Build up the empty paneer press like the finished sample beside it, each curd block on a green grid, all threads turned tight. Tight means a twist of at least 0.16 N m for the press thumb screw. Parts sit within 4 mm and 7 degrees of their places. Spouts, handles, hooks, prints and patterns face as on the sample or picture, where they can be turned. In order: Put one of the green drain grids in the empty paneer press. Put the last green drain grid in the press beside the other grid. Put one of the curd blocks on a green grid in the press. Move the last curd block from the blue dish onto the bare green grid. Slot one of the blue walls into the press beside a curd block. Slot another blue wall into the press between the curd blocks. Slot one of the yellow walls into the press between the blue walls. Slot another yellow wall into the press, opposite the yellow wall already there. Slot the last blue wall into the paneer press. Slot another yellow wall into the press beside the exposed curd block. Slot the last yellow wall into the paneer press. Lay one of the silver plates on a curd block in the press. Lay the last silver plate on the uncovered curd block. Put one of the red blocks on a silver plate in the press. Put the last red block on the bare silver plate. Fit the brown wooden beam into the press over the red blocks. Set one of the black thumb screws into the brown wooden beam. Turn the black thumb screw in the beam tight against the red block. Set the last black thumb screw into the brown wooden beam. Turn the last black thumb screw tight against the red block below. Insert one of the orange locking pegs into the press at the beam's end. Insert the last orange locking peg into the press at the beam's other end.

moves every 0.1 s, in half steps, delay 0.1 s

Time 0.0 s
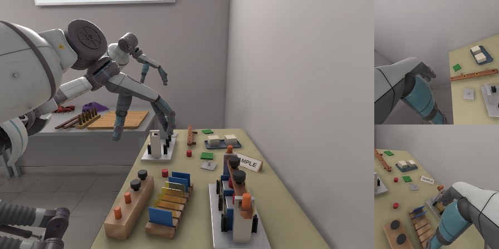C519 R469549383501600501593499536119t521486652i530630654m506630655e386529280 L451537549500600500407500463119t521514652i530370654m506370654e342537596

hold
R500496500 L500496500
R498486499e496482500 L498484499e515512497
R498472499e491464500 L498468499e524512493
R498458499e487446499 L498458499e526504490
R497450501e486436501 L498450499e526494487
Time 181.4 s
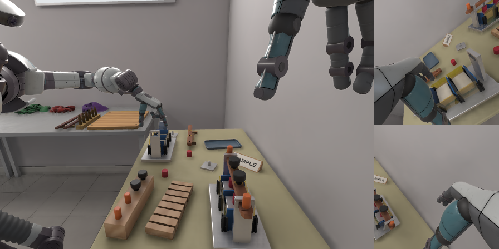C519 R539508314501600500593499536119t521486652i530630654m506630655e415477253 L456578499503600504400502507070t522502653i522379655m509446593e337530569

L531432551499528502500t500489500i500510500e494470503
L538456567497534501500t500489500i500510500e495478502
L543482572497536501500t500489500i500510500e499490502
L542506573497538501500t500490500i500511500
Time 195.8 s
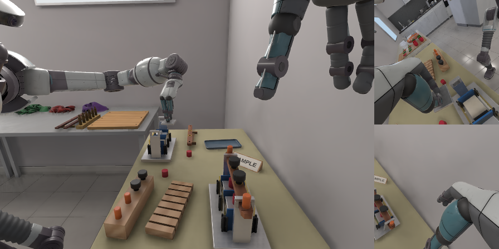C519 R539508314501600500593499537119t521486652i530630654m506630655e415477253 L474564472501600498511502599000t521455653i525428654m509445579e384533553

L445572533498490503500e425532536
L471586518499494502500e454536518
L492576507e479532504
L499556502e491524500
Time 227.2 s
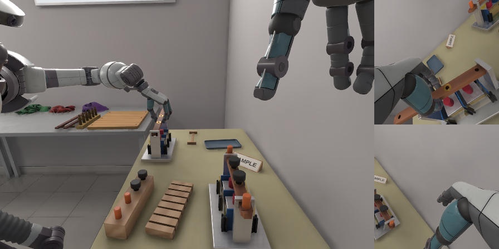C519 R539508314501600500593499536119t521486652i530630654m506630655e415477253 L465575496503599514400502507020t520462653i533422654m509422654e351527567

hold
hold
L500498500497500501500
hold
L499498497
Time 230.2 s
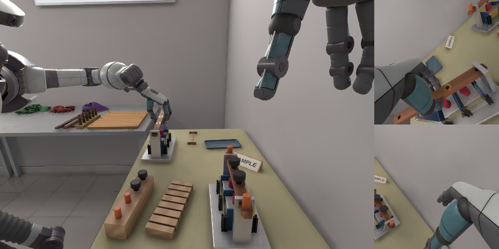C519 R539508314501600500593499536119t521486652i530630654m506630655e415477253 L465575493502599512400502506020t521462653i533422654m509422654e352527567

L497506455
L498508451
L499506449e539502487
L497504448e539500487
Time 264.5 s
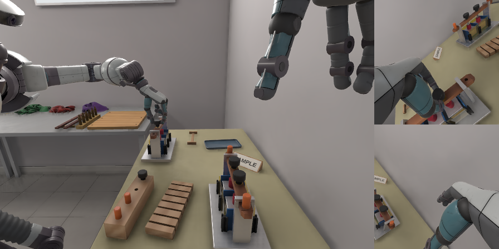C519 R539508313501600500593499536119t521486652i530630654m506630655e415477253 L464571479500600501403499525015t522466653i523418655m508445579e356521565

L502498501497580501500
L503498499497580501500e519506495
L502500497499578502500e536502488
L501500498500582500500
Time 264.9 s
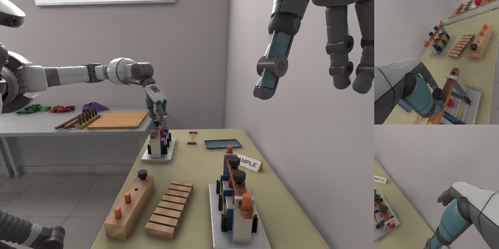C519 R539507314501600500593499536119t521486652i530630654m506630655e415477254 L465571479501600500436500577015t522466653i523418655m508445579e359522565

L499500497499590502500e566518475
L499500497499598502500
L499498497501608503500e598516456
L499500497502614501500
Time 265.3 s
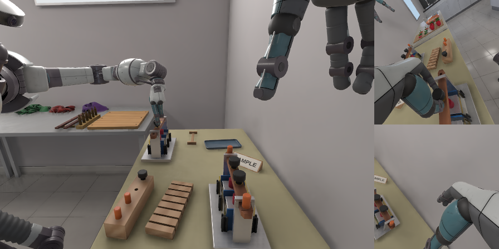C519 R539508314501600500593499536119t521486652i530630654m506630655e415477253 L464571478501600500485500599015t522466653i523418655m508445579e368525561

L497498496502618501500e609502439
L497500496503618502500t501492498i501508498
L497498496505618503500t500498500i500502500e598478435
L497500498505604503500t500501500i500499500e579472444
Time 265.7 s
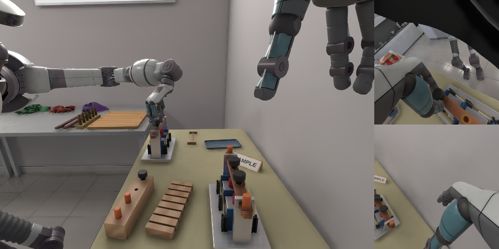C519 R539508314501600500593499536119t521486652i530630654m506630655e415477254 L464571478502600499560500580015t522466653i523418655m508445579e388527551

L499498502505564503500
L500500504503510502500i500499500
L499500506502448501500t500501500e468502525
L499500506502404501500t500503500i500497500
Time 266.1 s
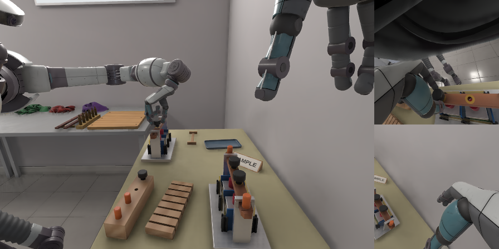C519 R539508313501600500593499536119t521486652i530630654m506630655e415477253 L464571478501600499589500545018t522468653i523416655m508445579e397524544

L500498504500384500500t500504500i500496500e414500560
L499500502498382499500i500497500
L499498502498382499500m500501506e393492562
L499498502497384498500i499499500m500500507
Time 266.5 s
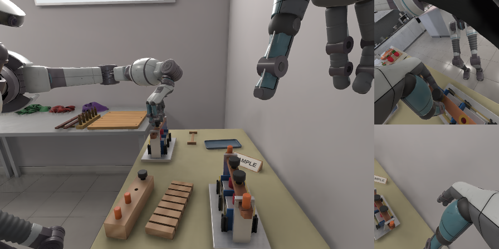C519 R539508314501600500593499537119t521486652i530630654m506630655e415477253 L464572479500600501538499592023t522472653i523412655m508445579e383524554

L501496503497392496500m500500507e399480547
L499500502497400496500m500500507
L500500500497410496500m500500503
L500500500497418498500m500500503e444476519
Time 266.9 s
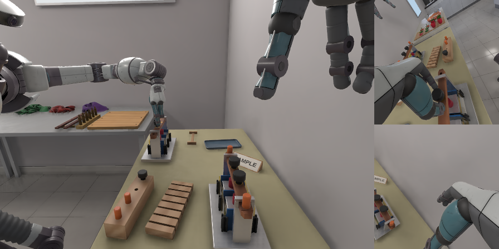C519 R539507314501600500593499536119t521486652i530630654m506630655e415477253 L464572479499600501457499590023t522472653i522411655m508446589e361520564

L500498500497422496500m500500503
L500498500499424497500
L498498499499424497500m500500502e481498505
L497500501501424498500e497528501
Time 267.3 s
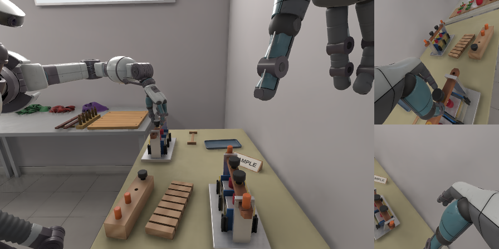C519 R539508314501600500593499536119t521486652i530630654m506630655e415477253 L464571479500600500421500561023t522472653i522411655m509446592e355516566

L500500500501420498500e514558496
L500500500501414498500e534556489
L502500501501406498500
L501500498501400498500
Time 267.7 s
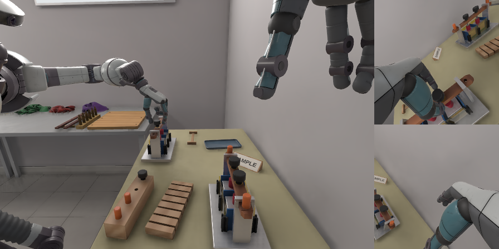C519 R539508314501600500593499536119t521486652i530630654m506630655e415477254 L464572479499600499400499503023t522472653i522411655m509446592e360525564

L501498498503396499500i500502500e598500460
L499500497503390499500t500496500i501505500
L501498498504388500500t500493500i501509500e621502439
L501500498504420500500t499490500i501511500
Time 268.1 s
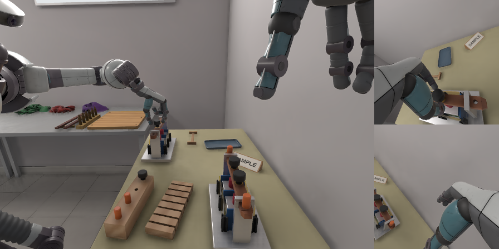C519 R539507314501600500593499536119t521486652i530630654m506630655e415477254 L463572479501600498423499436020t522470653i523414655m509446592e380526556

L501496498504462500500t500493500i501506500
L499498502t501498499i500504498
Lt503493498i501508497m500500497
L499500502t503490497i501511496m500501496
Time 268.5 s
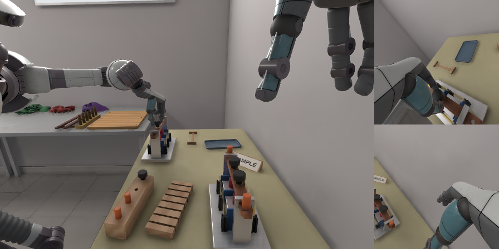C519 R539508314501600500593499536119t521486652i530630654m506630655e415477254 L464571479501600499443500418016t520468653i523418655m509446592e385527553

Lt503493499i501506499
L501500498502506501500t502495499i500504499m500500496
L503500499500544500500m500500496
L502500501500584500500m500500496e414488548
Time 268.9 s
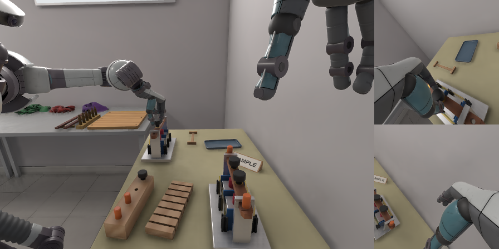C519 R539508314501600500593499536119t521486652i530630654m506630655e415477253 L464572479500600500440500420016t521468653i523418655m509446587e383526554

L498498503500608500500i501506499m500500496
L498498503498610499500t501492498i501508498m500500496
L501500503497604498500t500491498i501509498m500500497e396488543
L502500501497596498500t499490498i501510498m500499497
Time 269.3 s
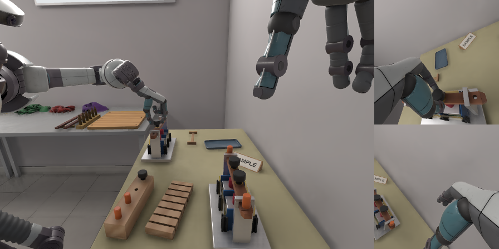C519 R539507314501600500593499536119t521486652i530630654m506630655e415477253 L464572479499600501402499479015t523468653i523418655m509446582e363524563

L502498501497588498500t499488498i502512497e441488520
L500498500496584500500m500499498
L502498501496580500500i502513497m500499499
L502500501496580500500t500489497m500499499
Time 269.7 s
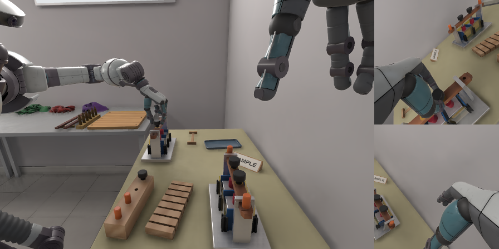C519 R539508314501600500593499536119t521486652i530630654m506630655e415477253 L464572479500600501405499532015t522467653i523418655m509445580e356523566

L502500501497580501500e511508497
L501498498497580501500e524500493
L501498498499582502500
L501500498499588502500e560510478
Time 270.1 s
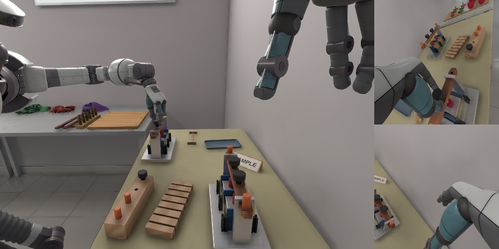C519 R539508314501600500593499536119t521486652i530630654m506630655e415477254 L464572479501600500442500581015t522467653i523418655m509444579e360524564

L501500498499596502500
L499500497500604500500
L499500497502610501500e600512452
L499500497503614502500
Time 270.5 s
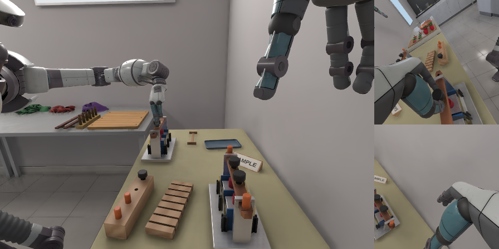C519 R539508314501600500593499536119t521486652i530630654m506630655e415477254 L464572479501600500496501600016t522467653i523419655m509444579e371528560

L499500497503616502500t500492498i501509498e608498437
L499500497503616502500t500498500i500503500e599492436
L498498499503604502500t500501500i500499500e584472444
L500498500503566502500
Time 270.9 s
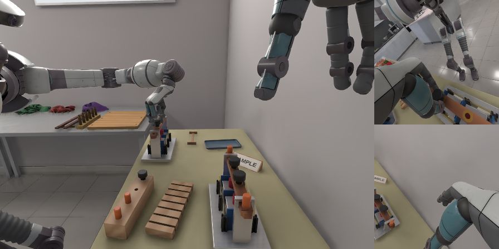C519 R539508314501600500593499536119t521486652i530630654m506630655e415477254 L464572478502600498575500566017t522468653i523418655m509444579e394527547

L499498502503514502500i500499500
L498500503503454502500t500501500i500499500
L498502503502410501500t500503500i500497500e439502544
L500502504500388500500t499505500i499495500m500501505
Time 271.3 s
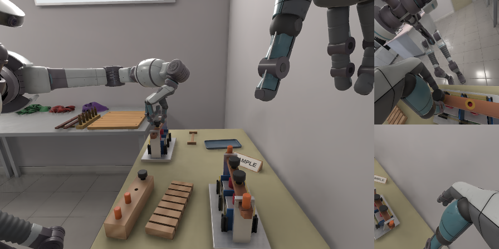C519 R539508313501600500593499536119t521486652i530630654m506630655e415477253 L464571478501600500579500561019t522469653i523416655m509444579e394526547

L500500504500384500500m500502509e400498561
L501500503498384499500t500501500m500502509
L502498501499386497500m500500508e392486554
L499498502497394496500t500499500m500500503
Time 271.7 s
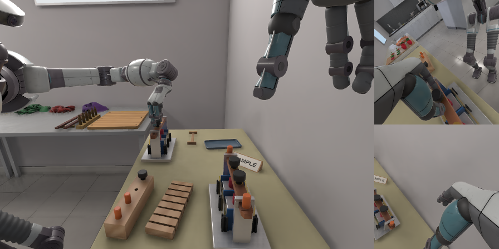C519 R539508314501600500593499537119t521486652i530630654m506630655e415477253 L464572479499600501504499600024t521474653i522411655m509447588e372525560

L499496502497402496500m500500503e411474537
L499498502497410496500m500499503
L500498500497418496500
L500500500497422496500e456478514
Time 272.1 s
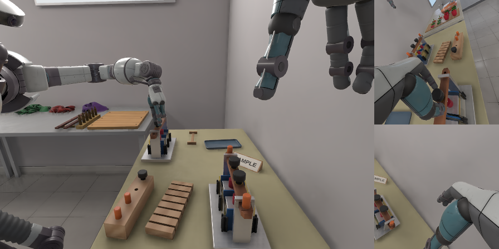C519 R539508314501600500593499536119t521486652i530630654m506630655e415477253 L464572479499600501442499581024t522473653i522411655m509446592e358520565

L500500500499422497500
L498500499499424497500e487514502
L498500499499424497500e501544498
L499500502501420498500
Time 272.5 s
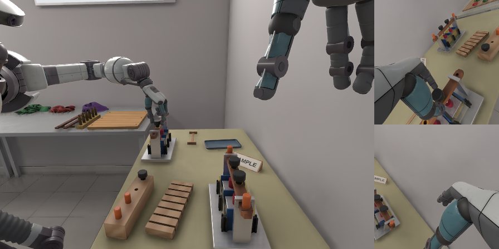C519 R539508314501600500593499536119t521486652i530630654m506630655e415477253 L464572479500600500412500547024t522473653i522411655m509445593e355519566

L502500501501414498500
L503498499501408498500
L501500498503400499500
L501498498503394499500t500499500i501504499e604498457
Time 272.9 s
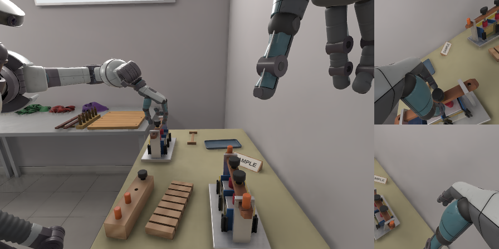C519 R539508314501600500593499536119t521486652i530630654m506630655e415477254 L464572479500600499400499491024t522473653i522411655m509445593e360524564

L501498498503388499500t500495500i501508499
L501498498503392499500t500492500i501511500e616502439
L501498498504428500500t500490500i501511500
Lt501500500i500500499
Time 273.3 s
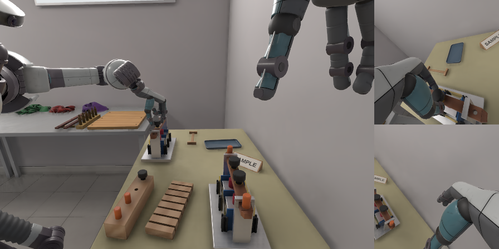C519 R539508314501600500593499536119t521486652i530630654m506630655e415477254 L464572479501600498438499421017t521469653i523418655m509445593e384525554

Lt502496499i501504498m500500498
Lt502490497i501508497m500501496
Lt502487497i502511497
Lm500500496
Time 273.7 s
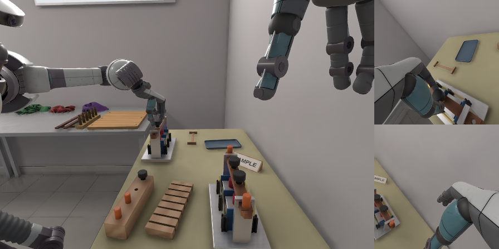C519 R539507314501600500593499536119t521486652i530630654m506630655e415477254 L463572479500600500443500418015t521468653i523419654m509446590e385525553

Lt502488497i502512497m500500496
Lm500500496
Lm500500496
L500500500500526500500m500500496
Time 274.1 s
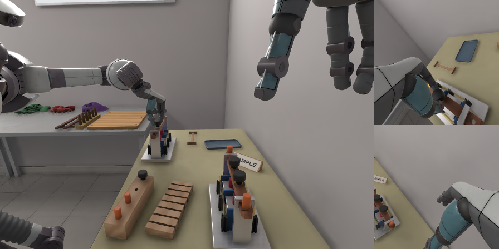C519 R539508314501600500593499536119t521486652i530630654m506630655e415477253 L464572479500600500442500418015t521467653i524419654m509446585e385525553

L502500501500570500500
L501500503500600500500m500500496e396492555
L500500504498610499500
L501500503498606499500e396490543
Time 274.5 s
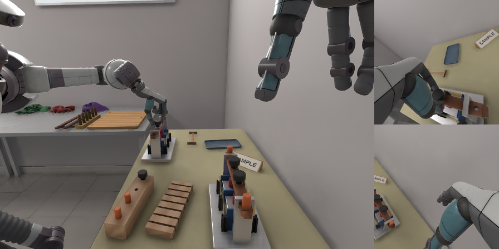C519 R539508314501600500593499537119t521486652i530630654m506630655e415477253 L464572479499600501411500454015t523468653i523419654m509446581e369524561

L502500501497598498500m500498498e410484535
L503500499497592498500
L502500501496586500500
L502500501496582500500
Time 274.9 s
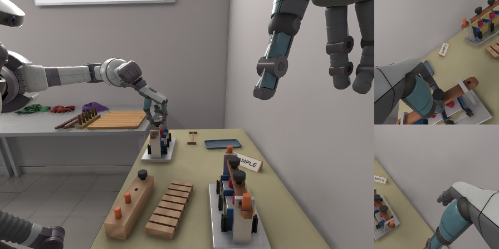C519 R539508314501600500593499536119t521486652i530630654m506630655e415477253 L464572479500600502402500520016t523468653i523419654m509444578e356522566

L502500501496580500500e489502503
L500498500497580501500
L500498500499578502500t499488498e522504494
L501500498499580502500e539506487
